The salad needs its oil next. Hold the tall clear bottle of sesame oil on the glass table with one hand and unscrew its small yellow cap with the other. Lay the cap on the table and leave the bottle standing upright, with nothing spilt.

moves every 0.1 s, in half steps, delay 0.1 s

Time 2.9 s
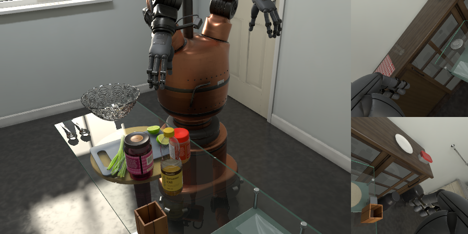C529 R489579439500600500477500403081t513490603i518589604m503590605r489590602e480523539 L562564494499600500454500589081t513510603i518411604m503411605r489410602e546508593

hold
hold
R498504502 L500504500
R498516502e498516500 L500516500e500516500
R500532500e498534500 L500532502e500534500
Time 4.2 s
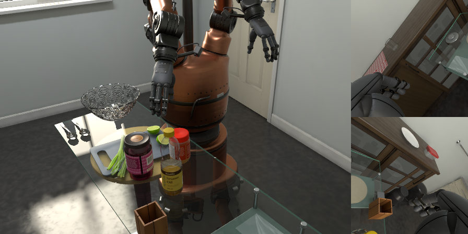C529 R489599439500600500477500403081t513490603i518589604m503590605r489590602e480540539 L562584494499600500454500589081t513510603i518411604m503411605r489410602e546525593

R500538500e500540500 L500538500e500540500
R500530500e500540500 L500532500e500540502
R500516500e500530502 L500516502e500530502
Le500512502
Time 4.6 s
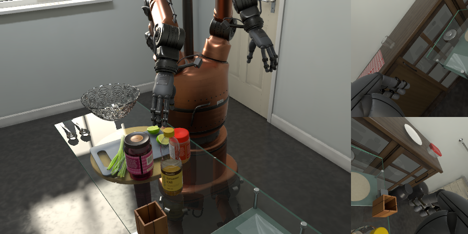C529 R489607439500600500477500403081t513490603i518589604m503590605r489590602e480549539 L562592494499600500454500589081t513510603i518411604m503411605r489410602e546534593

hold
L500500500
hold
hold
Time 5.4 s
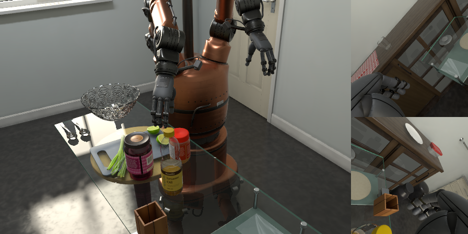C529 R489609440500600500477500403067t513499605i518578606m503579605r490579602e480550540 L560595493489599496456499590081t513510603i518411604m503411605r489410602e549535594

R500516506t500512500i500490500m500488500r500489500 L481536489487508545500
R502518506i500496500m500498500r500494500 L479540486484508549500
R502518504t500503500i500498500m500496500r500497500 L479542486484508551500
R500518502t500505500i500496500m500497500r500498500 L479542486484510551500
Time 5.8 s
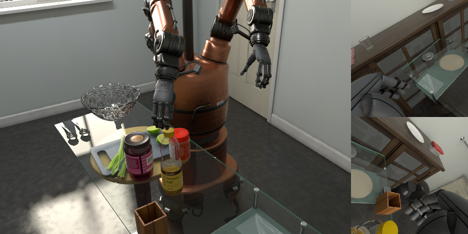C529 R489612441500600500477500403046t513511605i518569606m503570605r490570602e480550540 L555603490456589488463494593081t513510603i518411604m503411605r489410602e564537592

R500518502t501518497i500488498m500492499 L477542486484510553500
R500516502t500506499i500497499m500498499 L477542484484508553500
R500512502t500497500i500502500m500501500 L477542484484508551500
R498512502 L477542484482510551500
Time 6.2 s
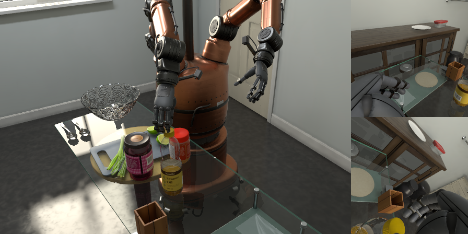C529 R489616441500600500477500403030t513521603i518562605m503565605r490568602e480550539 L549612486425564483472493596081t513510603i518411604m503411605r489410602e587551589

R500512502 L477540484482508551500
R500510502 L479540484484508553500
R500508500 L479538484484508549500
R500508500 L479536486487506543500
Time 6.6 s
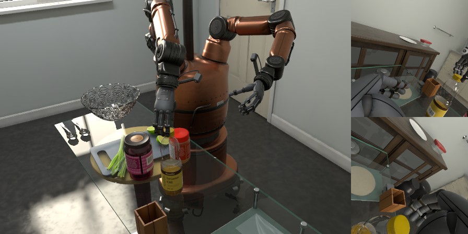C529 R489619441500600500477500403042t513513604i518567605m503567605r490568602e480551539 L544620483406529483481496598081t513510603i518411604m503411605r489410602e606582585

R500508500 L479534488489506537500
R500506502 L481530491490506531500
L481530491492504522500
L481528489497502510500
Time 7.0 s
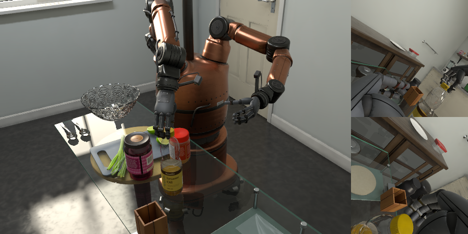C529 R489620441500600500477500403042t513512604i518567605m503567605r490568602e481551539 L540626480401503486486499599081t513510603i518411604m503411605r489410602e604609583

L486518493
hold
hold
hold
hold
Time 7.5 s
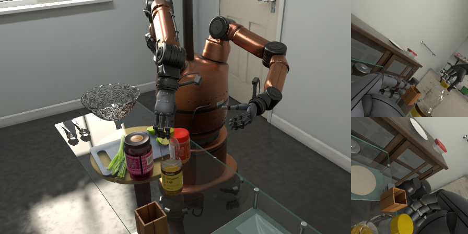C529 R489620441500600500477500403042t513512604i518567605m503567605r490568602e481551539 L537629479401500486486500599081t513510603i518411604m503411605r489410602e601614581

Rt500505500i500495500m500495500r500495500
hold
Rt500505500i500495500m500495500r500495500
Rt500504500i500495500m500495500r500495500
Rt500504500i500495500m500495500r500495500
Rt500504500i500494500m500495500r500495500
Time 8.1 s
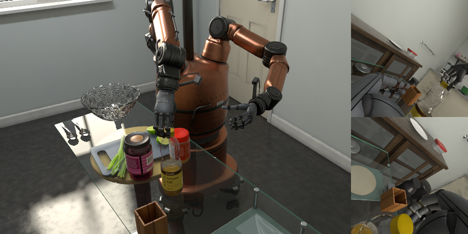C529 R489620441500600500477500403031t513517605i518561605m503562605r490562602e481551539 L537629479401500486486500599081t513510603i518411604m503411605r489410602e601614581

Rt500504500i500499500m500495500r500494500
Rt500499500m500495500r500494500
Rt500502500i500497500m500499500r500494500
Rt501510498i500492499m500498499
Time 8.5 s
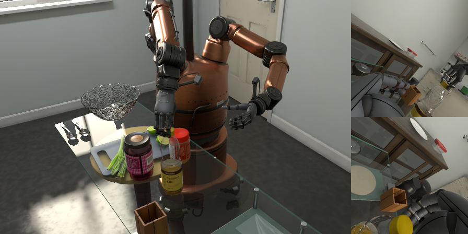C529 R489620441500600500477500403027t513519605i518559606m503557606r490555602e481551539 L537629479401500486486500599081t513510603i518411604m503411605r489410602e601614581

Rt502520495i500488497m500497498
Rt502525492i499486495m500494497
hold
R500496500i499484495m500492497r500499500
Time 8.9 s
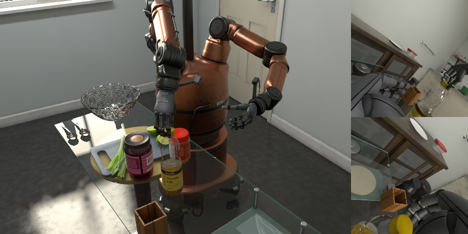C529 R489620441500600500477500403024t513521604i518558606m503557605r490551602e481551539 L537629479401500486486500599081t513510603i518411604m503411605r489410602e601614581

R500492500m501492498
R500486500
R500480502
R500478502
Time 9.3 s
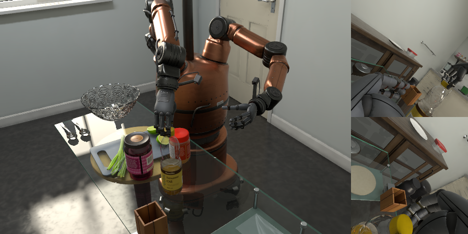C529 R489619441500600500477500403023t513521604i518558606m503556605r490551602e481551539 L537629479401500486486500599081t513510603i518411604m503411605r489410602e601614581

R500478500
R500486500
hold
hold
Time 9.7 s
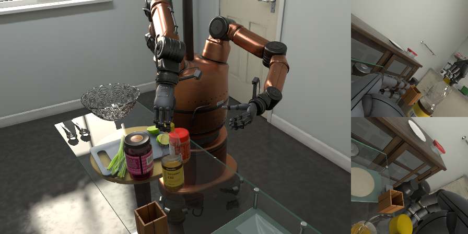C529 R489616441500600500477500403023t513521604i518558606m504556606r490550602e480550540 L537629479401500486486500599081t513510603i518411604m503411605r489410602e601614581

hold
R507496511
R514496521
R524496530 L500498502
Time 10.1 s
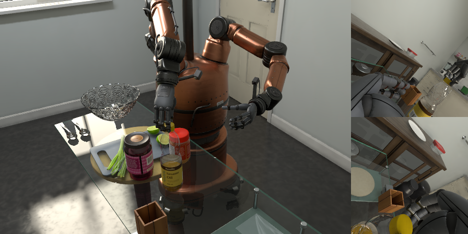C529 R490616442500600500477500403023t513521604i518558606m504556606r490550602e481550540 L537629479401500486486500599081t513510603i518411604m503411605r489410602e601614581

R530496534
R537496543
R543496549
R546496554
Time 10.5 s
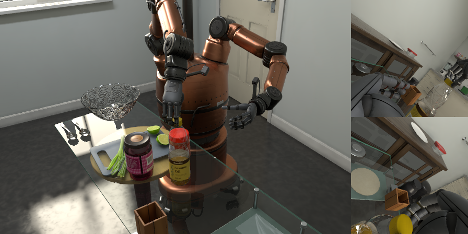C529 R496616449500600500477500403023t513521604i518558606m504556606r490550602e484544545 L537629479401500486486500599081t513510603i518411604m503411605r489410602e601614581

R546498556
R544498553502500498500
R541496549
R537496543
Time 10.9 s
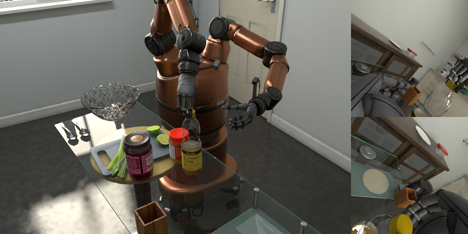C529 R506616461500600500477500403023t513521604i518558606m504556606r490550602e489537553 L537629479401500486486500599081t513510603i518411604m503411605r489410602e601614581

R533498539
R528502534
R524506530
R516512521
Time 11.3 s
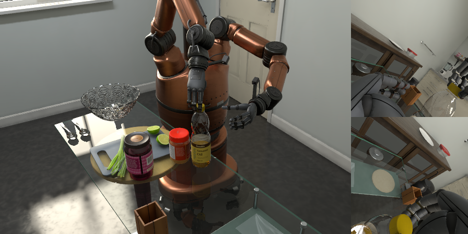C529 R513616470500600500477500403023t513521604i518558606m504556606r490550602e493534559 L537629479401500486486500599081t513510603i518411604m503411605r489410602e601614581

R511518513
R506518504
R502514502
hold
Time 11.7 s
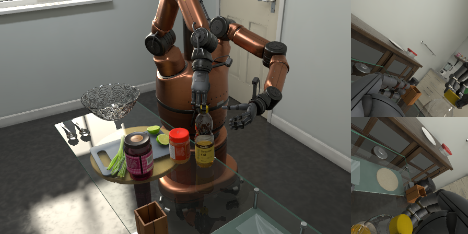C529 R516620473500600501477501403023t513521604i518558606m504556606r490550602e496534560 L537629479401500486486500599081t513510603i518411604m503411605r489410602e601614581

R500500502t503522493m500492497
hold
hold
L492518497
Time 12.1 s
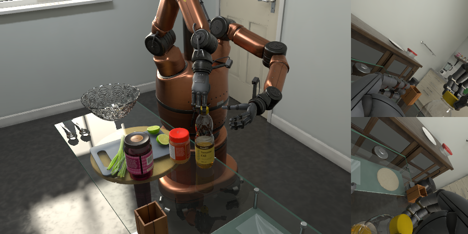C529 R516620473500600500477500403023t513521604i518558606m503556605r490550602e496534560 L537629479401500486486500599081t513510603i518411604m503411605r489410602e601614581

L482538493498498500500
L475552490
L469562488500498500500
L463566487
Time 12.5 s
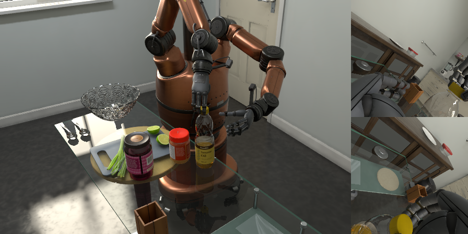C529 R516620473500600501477500403023t513521604i518558606m503556605r490550602e496534560 L534636477401500486486501599081t513510603i518411604m503411605r489410602e596620580

L459562487500498500500
L455552489
L451540490
L452528492
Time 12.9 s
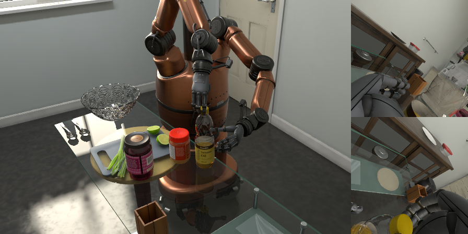C529 R516620473500600501477500403023t513521604i518558606m503556605r490550602e496534560 L525650474401500485485500599081t513510603i518411604m503411605r489410602e585629576

L458518493
L466510496
L474508496
L486504499
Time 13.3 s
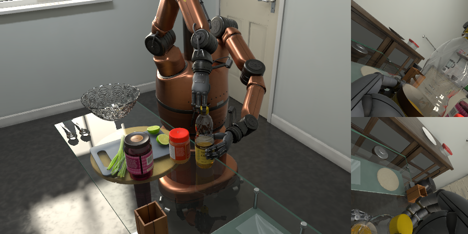C529 R516620473500600501477500403023t513521604i518558606m503556605r490550602e496534560 L516654473401500485485500599081t513510603i518411604m503411605r489410602e576632574

hold
hold
hold
L498500500
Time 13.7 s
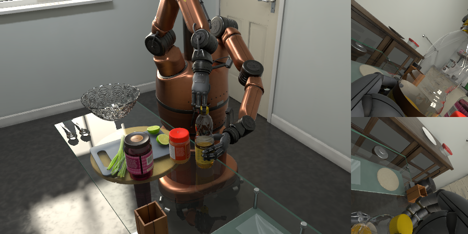C529 R516620473500600501477501403023t513521604i518558606m503556605r490550602e496534560 L515655472401500484484500599081t513510603i518410604m503411605r489410602e574632574

R500502500t502517495i499487497m501494498 Lt500495501m500506500r500506500
Rt501506499i500496499m500498499 Lt500489501m500512500r500512500
Rt500499500i500501500m500501500r500501500 Lm500512500r500512500
R500500502500502500500t500497500i500503500m500503500r500504500 Lt500487500m500512500r500512500
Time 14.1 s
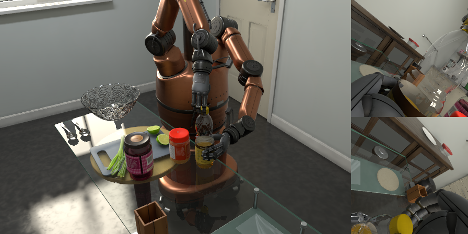C529 R516620473500600500477500403024t513521605i518558606m503556605r490550602e496534560 L514655472401500484484500599080t513506604i518410604m503416605r490415602e574632574

R500500502498504500500t500496500i500505500m500505500r500506500 Lt500488500m500512500r500512500
R502500500498512500500t500488500i500513500m500514500r500519500 Lt500488500m500505500r500499500
R502498500500524500500t500488500i500510500m500511500 Lt500498500i500501501m500500499r500499500
R502496500500546500500t500491500i499506500 Lt501484499i500509502m500503499
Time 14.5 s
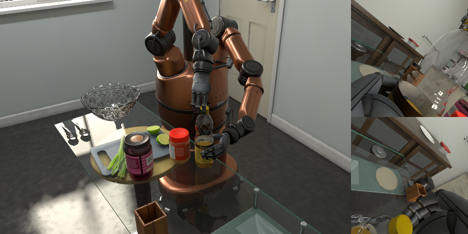C529 R516621473500600500473500404035t513515605i518564606m503562605r490558603e498535560 L514655472401500484484501599064t513495604i518411604m503427605r489425602e574632574

R504496500500568500500t500498500 Lt501471495i499517504m500509499r500504500
R506496500500580500500t500502500r500501500 Lt503461490i499521503m500513498r500506500
R506496500500582500500 Lt503461490r500504500
R504496500500582500500 Lt504460489i500518502m500513498r500506500
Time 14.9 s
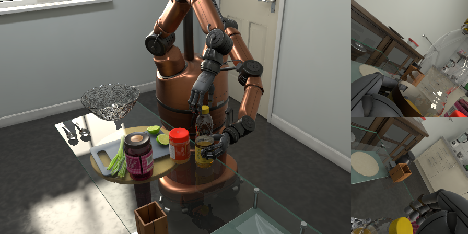C529 R517620473500600500432500427049t513508605i517570606m503570605r490570602e509541559 L514655472401500484484500599057t512492604i517418606m503428605r489425602e574632574

R504496502500580500500 Li500516502r500504500
R502498502500580500500 Lr500503500
R502500502500578500500 Lr500501500
R502500502500568500500
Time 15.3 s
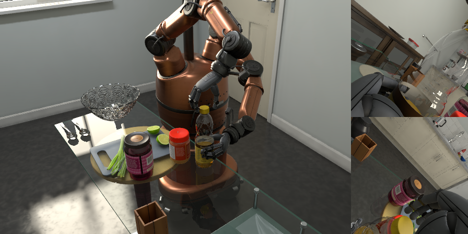C529 R518619474500600500402500481048t513509605i517570606m503570605r490570602e517556550 L514655472401500484484500599055t513492605i518420607m503429605r489427602e574632574

R500498502500556500500
R500498500500550500500
R500500502500534500500
Li499513501r500502500
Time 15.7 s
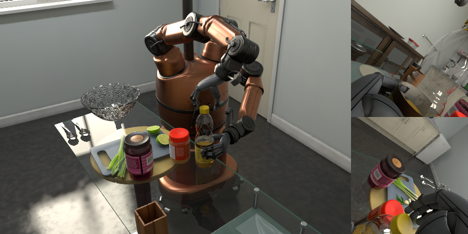C529 R518619474500600500404500527048t513509605i517570606m503570605r490570602e515574538 L514655472401500484484500599055t513492605i518420607m503429605r489427602e574632574

hold
hold
hold
hold
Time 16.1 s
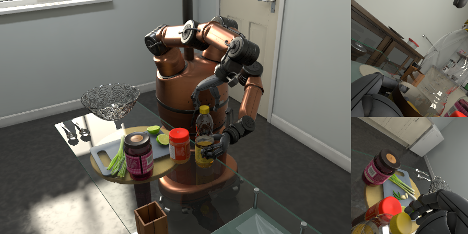C529 R518619474500600500405500532048t513509605i517570606m503570605r490570602e513577537 L514655472401500484484501599055t513492605i517420607m503429605r489427602e574632574

R500498500
hold
hold
R494500502t500504500i500496500m500495500r500495500
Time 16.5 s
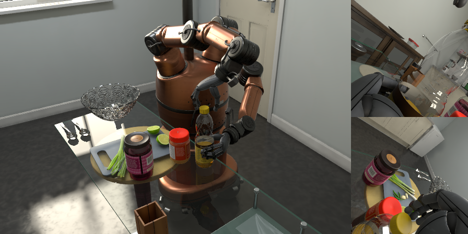C529 R518619474500600500405500532048t513509605i517570606m503570605r490570602e513577536 L514655472401500484484501599055t513492605i517420607m503429605r489427602e574632574

R490504503
Rt500505500m500495500r500495500
R498500502t500504500i500494500m500495500r500495500
Rt499504500i500494500m500495500r500495500
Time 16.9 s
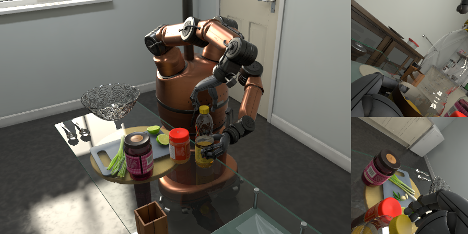C529 R517620474500600500405500532040t513513605i517566606m503565605r490566603e514574538 L514655472401500484484501599055t513492605i517420607m503429605r489427602e574632574

Rt499504500i500494500m500495500r500494500
Rt500504500i500493500m500495500r500494500
Rt500505500i500493500m500495500r500494500 Li500512502m501511499
R500500502t500505500i500498500m500495500r500494500
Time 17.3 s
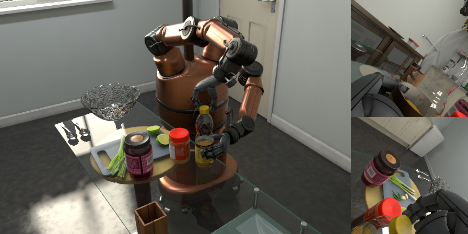C529 R517620474500600500405500532030t512517605i517560606m503559605r490559603e514574538 L514655472401500484484500599055t513492605i517420607m503429605r489427602e574632574

Rt500501500i500499499m500495500r500494500
Rm500494500r500494500
Rt501515496i500488497m500496498 Lt503461488m500512498r500504500
Rt502530490i500481495m500494497
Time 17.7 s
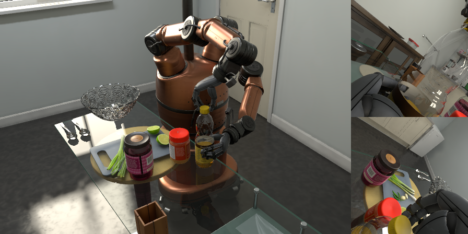C529 R517620474500600500405500532026t513518605i517558606m503555606r490552603e514574538 L514655472401500484484501599055t513491605i517419607m504428605r489426602e574632574

Rt503532488i499480494m500493496
Rt502528490i499482494
R500498500500496500500t502529489i499479493m501491497r500499500 L500498500
R500498500500476500500t503529488i500478492m501491496
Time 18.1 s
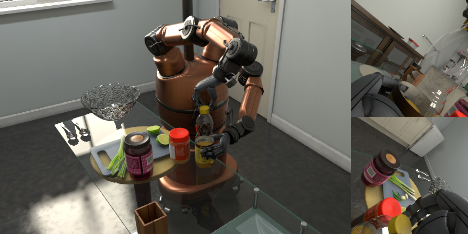C529 R517620474500600500405500532023t513521604i517558606m503555605r490550603e514574538 L514655472401500484484501599055t513491604i517419607m504428605r489426602e574632574

R498498500500450500500t503530488
R498498502500424500500t502533486i498476491m501490496
R498496500500406500500t500535484i497474490m501490496e495394568
R500496500500398500500t496536483m501492497
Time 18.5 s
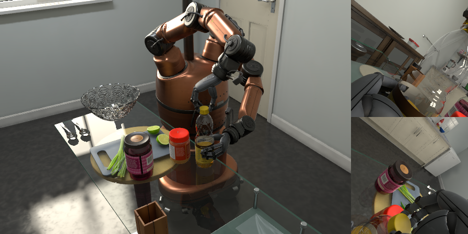C529 R517620474500600500400500497021t519521604i520557606m503553604r490549603e517560547 L514655472401500484484500599055t513491604i517419607m503428605r489426602e574632574

R500498500500396500500t492535483i497473489
R502498502500428500500t489533484i502471488
R504498502500470500500t485530485i504470487 L498500502500502500500
Rt482530485i502470488m501496498
